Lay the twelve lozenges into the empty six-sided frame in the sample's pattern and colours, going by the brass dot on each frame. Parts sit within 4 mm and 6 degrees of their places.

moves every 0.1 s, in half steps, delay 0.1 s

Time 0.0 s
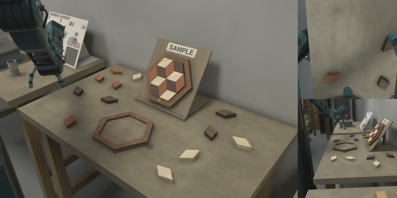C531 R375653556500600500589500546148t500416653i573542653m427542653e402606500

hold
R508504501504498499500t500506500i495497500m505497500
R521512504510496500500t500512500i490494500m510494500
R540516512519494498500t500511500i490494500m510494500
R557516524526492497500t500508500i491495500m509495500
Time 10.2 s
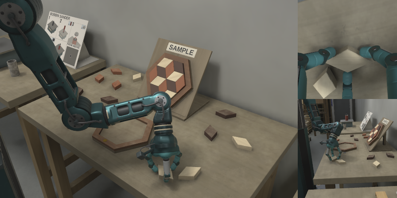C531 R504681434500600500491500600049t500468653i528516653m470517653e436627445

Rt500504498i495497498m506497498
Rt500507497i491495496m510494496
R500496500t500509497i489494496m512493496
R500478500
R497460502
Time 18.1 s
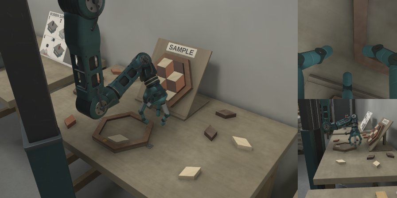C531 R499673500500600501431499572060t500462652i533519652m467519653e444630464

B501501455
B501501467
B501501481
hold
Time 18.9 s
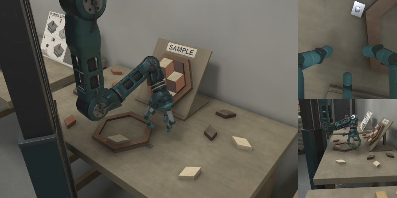C531 R503673491500600501441499580060t500462652i533519652m467519653e445630462

R521496494500496500500t500496500i503502500m497502500 B500500500
R543492489500490500500
R567494486500486500500
R585496483500482500500
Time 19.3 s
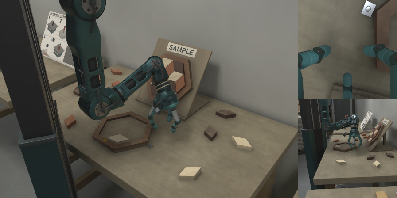C531 R509672489499600501437499577066t500459652i535520652m464521653e447630464

R599498476498480499500
R606498474498478499500
R607498475500476497500
R607498475500476497500
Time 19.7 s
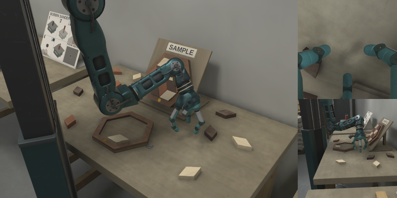C531 R531672484499600500426499567067t500458652i536521652m464521653e458630469

R607500475500478497500
R607500475498478499500
R607504475498478499500
R607510475501476498500
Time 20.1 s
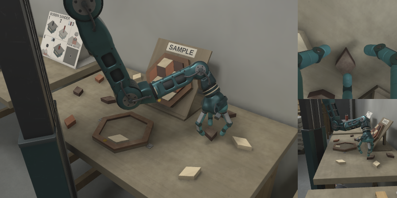C531 R554672478499600500415499553067t500458652i536521652m464521653e474626472

R600514477501478498500
R589512481500482497500
R568510487500486497500
R547508490500490497500
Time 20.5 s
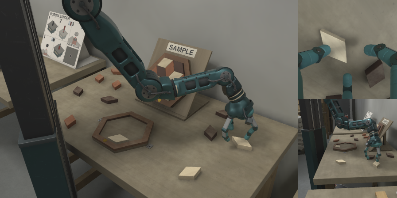C531 R574675473499600500409499540067t500458652i536521652m464521653e491618472

R524506496
R506502500500498500500
hold
hold
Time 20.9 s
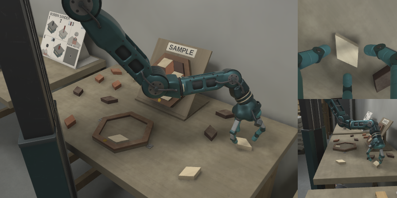C531 R579676472499600500407499537067t500458652i536521652m464521653e497615471

R500516497t500502500i498499500m503499500
R502532494501498498500t500504500i496498500m504497500
R501530496t500504500
R500520500t500504500i496498500m504497500
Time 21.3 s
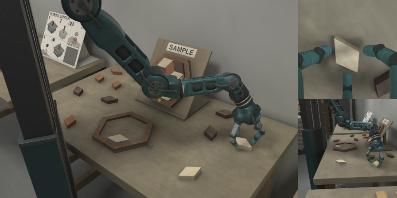C531 R579680472500600500407500536061t500461652i534519652m467519653e497615471

R500510500t500504500i496498500m504497500
Rt500504500i496498500m504497500
Rt500504500i496498500m504497500
Rt500504500i496498500m505497500
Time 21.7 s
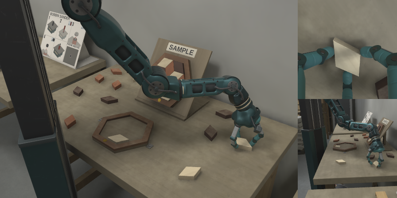C531 R579682472500600501407500536051t500466652i529517652m471517653e498615471

Rt500501500i498499499m502499499
Rt500503499i494496498m506497498
R499496502t500507498i490494496m510494496
R499480502t500508497i488493496m511494496
R499462502
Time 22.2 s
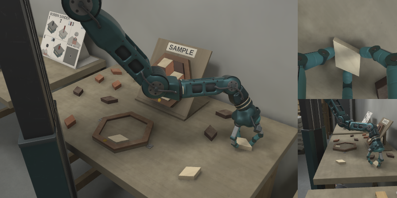C531 R579681472500600500407500536048t500467652i528516652m473515652e497615471

R486454507498498499500t500507498
R468456513499494502500
R446464520499490502500
R431474526500488500500
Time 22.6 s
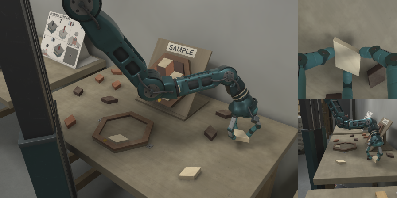C531 R574672474500600500406500533047t500468652i528516652m473515652e493617471

R414488535500486500500
R404496540502482501500
R400500541502482501500
R401500540499482502500
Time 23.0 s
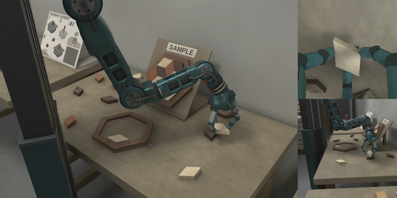C531 R556669481501600500403501522047t500468652i528516652m473515652e477625471

R401502540499482502500
R401502540502482501500
R401502540502482501500
R400500539500482503500
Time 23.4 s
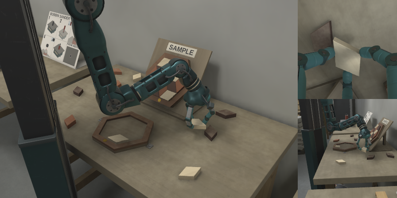C531 R534669490501600500400501509047t500468652i528516652m473515652e459629469

R398500540500482503500
R400502541502482501500
R401502540502482501500
R401500540502482501500
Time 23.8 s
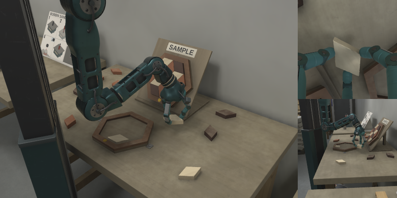C531 R512669499501600500400501495047t500468652i528516652m473515652e444630462

R401500540502482501500
R401502540500482503500
R400504541500484503500
R402506543502484501500
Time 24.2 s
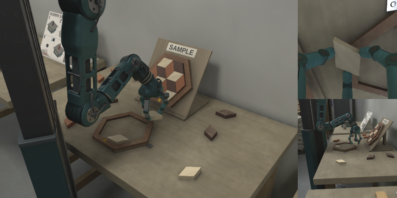C531 R491669507500600500402500482047t500468652i528516652m473515652e439628451

R410508539500484500500
R419510534499484502500
R434510528500488503500
R454506521500492503500
